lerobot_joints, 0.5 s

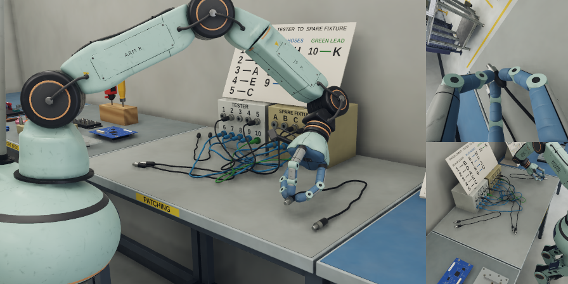R joints 36 53 75 -31 85 -34, 279 -399 53, -77 -15 -62, 61 11 -78, 10, tips 0 -13 144, 12 5 145, -12 4 145. Torso joints 272. Base. Camera -468 -923 415, 68 69 -26, 70 -71 -4
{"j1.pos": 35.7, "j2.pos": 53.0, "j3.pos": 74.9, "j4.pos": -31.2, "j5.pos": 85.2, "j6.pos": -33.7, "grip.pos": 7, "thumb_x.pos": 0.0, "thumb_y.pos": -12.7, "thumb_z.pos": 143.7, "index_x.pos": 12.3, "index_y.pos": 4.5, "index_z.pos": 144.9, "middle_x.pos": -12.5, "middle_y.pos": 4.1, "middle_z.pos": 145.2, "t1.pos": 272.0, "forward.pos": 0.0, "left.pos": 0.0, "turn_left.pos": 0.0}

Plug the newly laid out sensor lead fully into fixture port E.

{"j1.pos": 34.9, "j2.pos": 49.1, "j3.pos": 77.6, "j4.pos": -32.2, "j5.pos": 84.8, "j6.pos": -35.7, "grip.pos": 0, "thumb_x.pos": 0.0, "thumb_y.pos": -12.1, "thumb_z.pos": 145.2, "index_x.pos": 0.6, "index_y.pos": 2.9, "index_z.pos": 139.3, "middle_x.pos": -0.7, "middle_y.pos": 2.0, "middle_z.pos": 139.6, "t1.pos": 272.0, "forward.pos": -0.2, "left.pos": -0.2, "turn_left.pos": 0.0}
